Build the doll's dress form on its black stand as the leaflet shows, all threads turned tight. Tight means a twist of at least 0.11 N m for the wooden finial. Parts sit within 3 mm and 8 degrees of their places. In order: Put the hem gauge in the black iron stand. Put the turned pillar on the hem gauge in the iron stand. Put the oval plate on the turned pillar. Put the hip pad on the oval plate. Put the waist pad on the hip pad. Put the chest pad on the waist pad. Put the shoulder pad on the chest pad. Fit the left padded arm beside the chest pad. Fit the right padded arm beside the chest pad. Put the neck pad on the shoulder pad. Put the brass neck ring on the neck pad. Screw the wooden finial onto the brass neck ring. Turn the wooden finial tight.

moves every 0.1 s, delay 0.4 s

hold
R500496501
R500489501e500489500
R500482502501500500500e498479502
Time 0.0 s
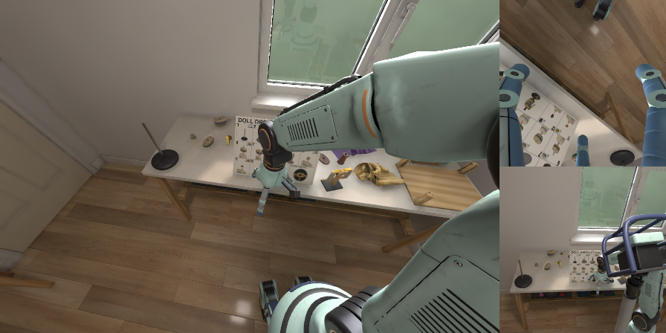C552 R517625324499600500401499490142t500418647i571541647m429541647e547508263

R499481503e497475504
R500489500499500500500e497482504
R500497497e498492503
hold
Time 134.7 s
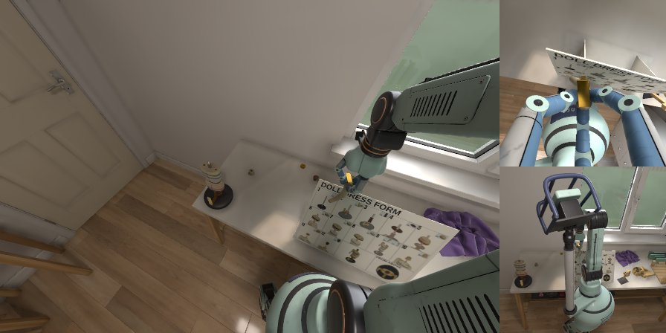C552 R574610323506600500578495437014t500487647i514508646m486508646e552505251

R449501524500482501500
R449501524499482501500
R449502524499482501500
R449502524499482502500i481490489m518491490
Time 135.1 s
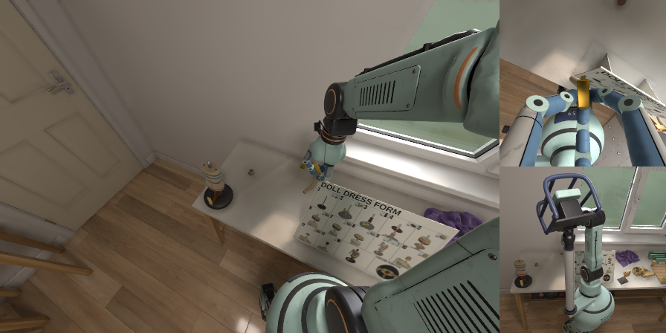C552 R553610334506600500592495460014t500487647i514508646m486508646e552506258

R450502524499483502500
R449503522499483501500
R447506519500482501500
R448511512500481501500
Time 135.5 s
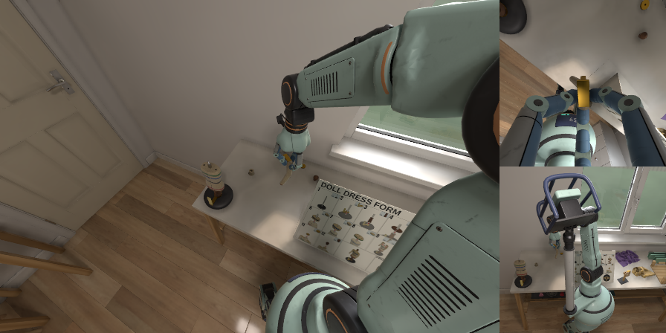C552 R531610344506600500599494486014t500487647i514508646m486508646e547509269

R448515505499481501500
R448520498499482501500
R450523494499482501500
R453524492499483501500
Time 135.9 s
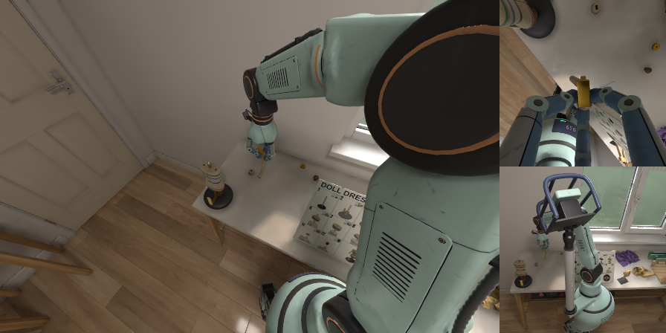C552 R509611353506600500599494512014t500487646i514509646m486509646e539514281

R457523492499485501500
R471522494500490501500
R485520497500494501500
R495512499
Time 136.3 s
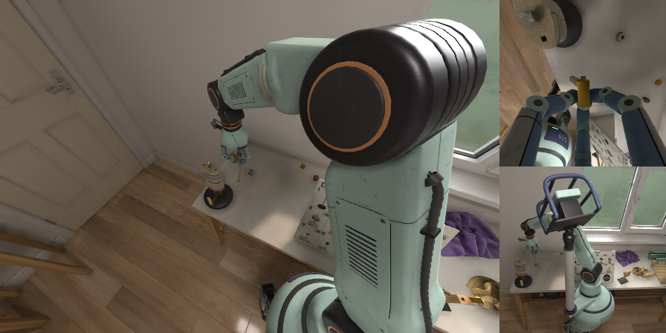C552 R487618353506600500592495538014t500487646i514509646m486509646e528521288

hold
hold
hold
R500500500
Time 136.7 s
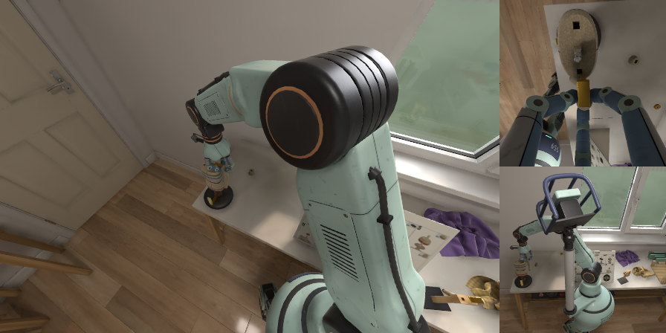C552 R474628350505600500585496553014t500487646i514509646m486509646e520526291

R500501500500500501500
hold
R500501499499501501500
R500501499499501502500
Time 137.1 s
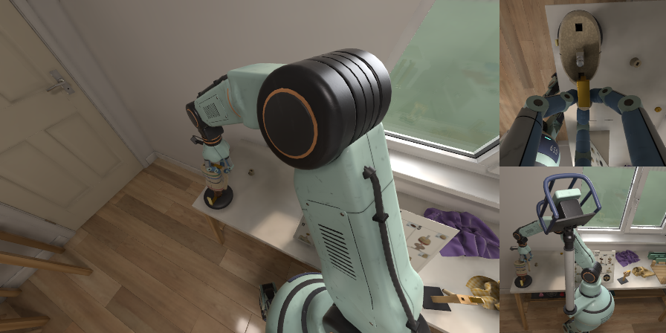C552 R474629350505600500584496554014t500487646i514509646m486509646e520526292

R500501500499500502500
R500501500499500501500
R500501500499500501500
R499502500499500501500
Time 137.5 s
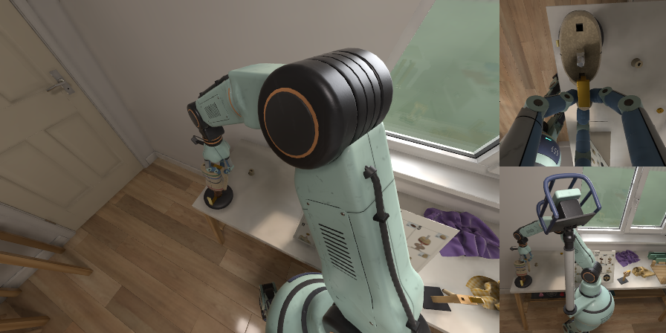C552 R473629350503600499585498553014t500487646i514509646m486509646e520526292

R500504500499501501500
R500505500
R500505500
R500506500
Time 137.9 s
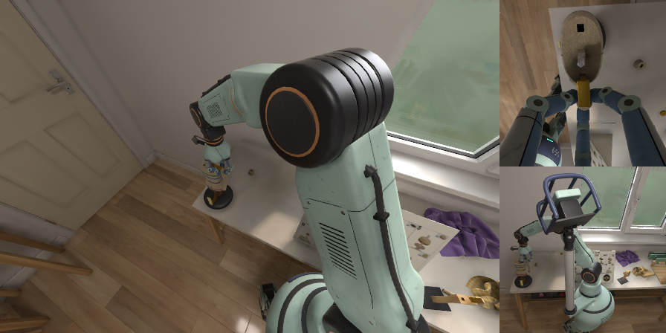C552 R473630350501600498585500553014t500487646i514509646m486509646e520526292

R500506500
R500505500
R500505500
R500505500
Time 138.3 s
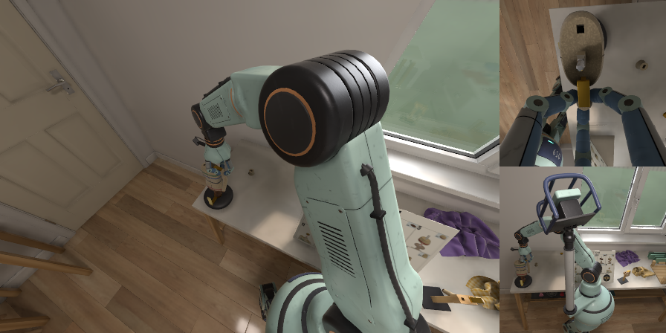C552 R473632350500600497585501552014t500487646i514509646m486509646e520527293

R500505500
R500504500
hold
hold
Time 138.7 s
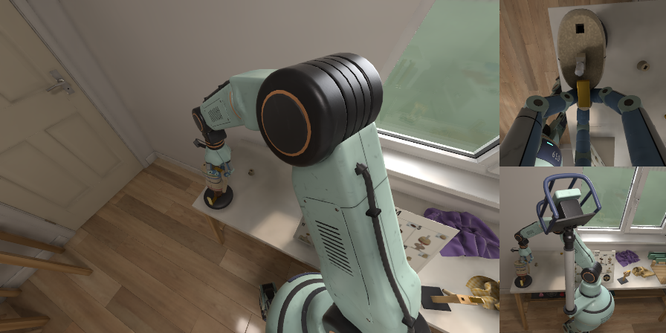C552 R473634350501600497585501552014t500487646i514509646m486509646e519528294

Rt500511495i485492492m514492492
Rt500504499i495497498m505497498
Rt500499500i501500500m499501500
Rt500497500i503502500m498502500
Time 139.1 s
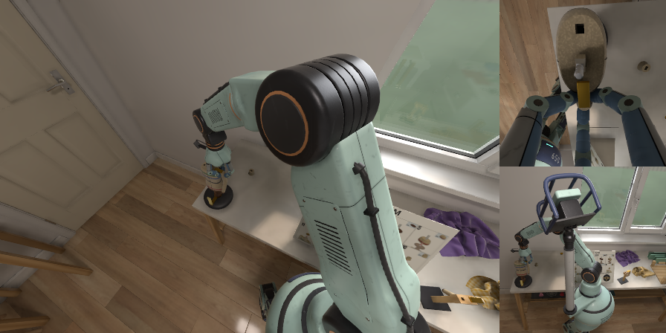C552 R473635350500600497585501552014t500487646i514509646m486509646e519528294

Rt500495500i504502500m496502500
Rt500489500i508504500m492504500
Ri505503500m495502500
Rt500495500i503501500m498501500
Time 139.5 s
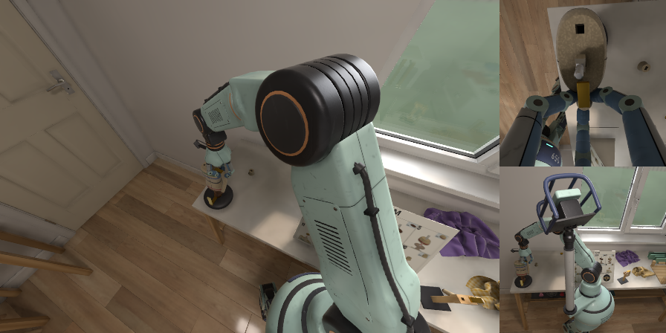C552 R473635350500600497585501552018t500486647i515509647m484510647e519528294

hold
hold
R500489500t500499500i501501500m499500500
R502478499500499500500
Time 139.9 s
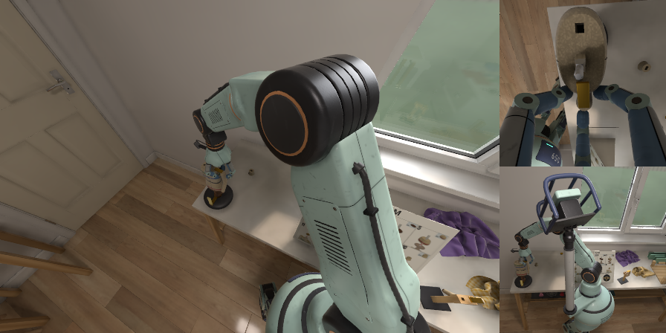C552 R473636350500600497585501552033t500476647i521513647m478513647e519528294

R512475496
R525478492500499500500t500499500
R538486488500498501500
R547493486500497500500
R550496485500497500500
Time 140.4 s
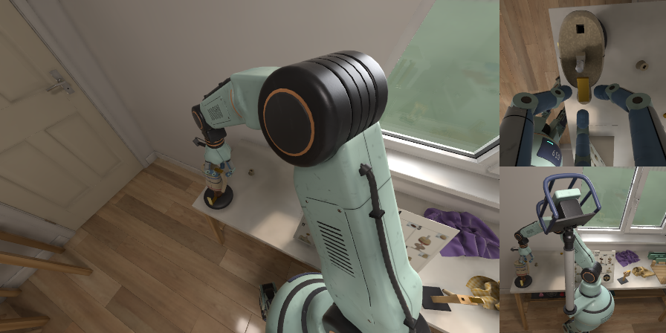C552 R473631350500600497585501553035t500475647i522513647m478513647e520527292

R550497484500497500500
R550498483500497500500
R550498483
R550499482500498500500
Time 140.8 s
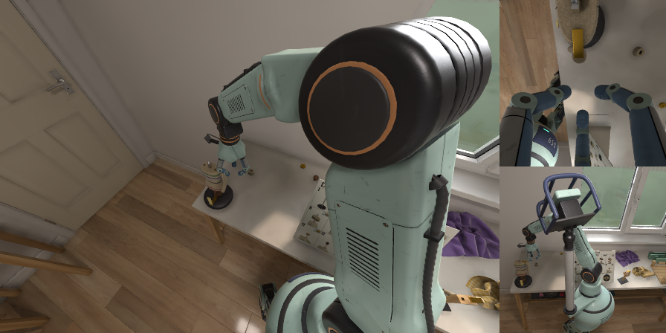C552 R489625345500600498583502555036t500474647i522513647m478513647e530518285

R549500482500497499500
R549500480499497499500
R549501479500497500500
R548503478500497500500
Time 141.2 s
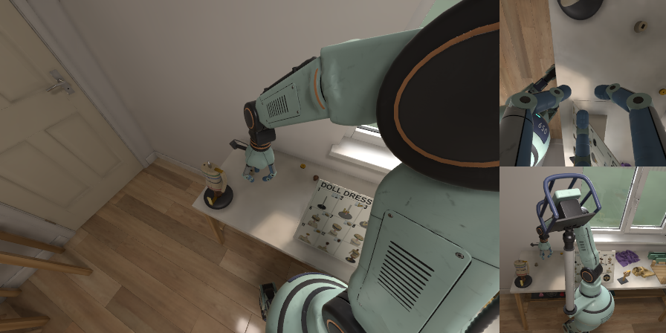C552 R511624338499600498581502558036t500474647i522513647m478513647e542512275

R548503477500497499500
R548504477500497499500
R547505476500497499500
R547506475500497499500
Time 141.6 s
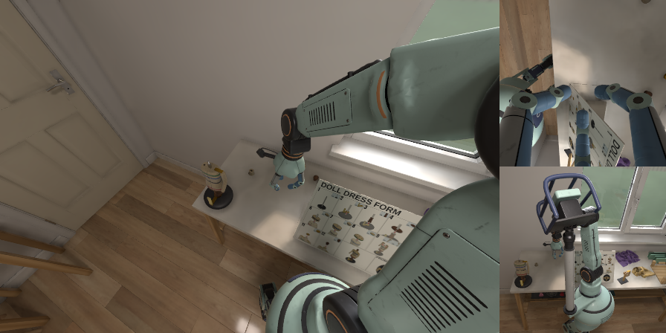C552 R532624329498600499578502562036t500474647i522513647m478513647e549508265

R547506475
R547505475500498499500
R547505475499497499500
R547506475499497499500
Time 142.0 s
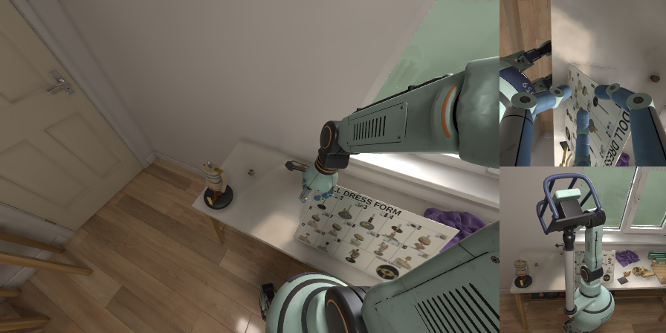C552 R553626319498600499576502566036t500474647i522513647m478513647e552506255

R548506475500497499500
R548506475500497499500
R547506475499497499500
R547507476499497499500
